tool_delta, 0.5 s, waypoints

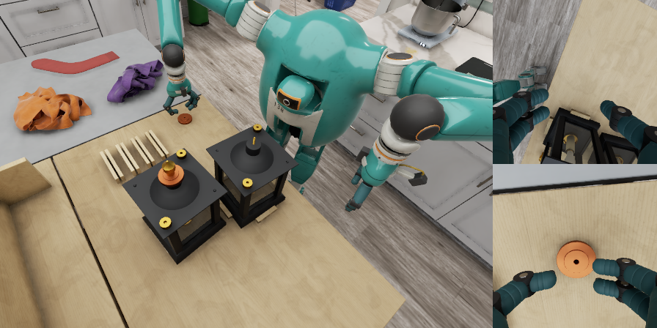R -203 724 786, 0 100 0, 81 0 59, 37, tips 0 -28 129, 12 26 130, -12 26 130. L 283 503 301, 0 100 0, -53 0 -85, 59, tips 0 38 145, 12 -38 147, -12 -37 147. Base. Camera 770, 5 80 59, 100 -7 0

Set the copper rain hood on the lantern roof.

R496501538501501499501t500500500i500500500m500499500 L500500500500500500501t500501500i500499500m500500500
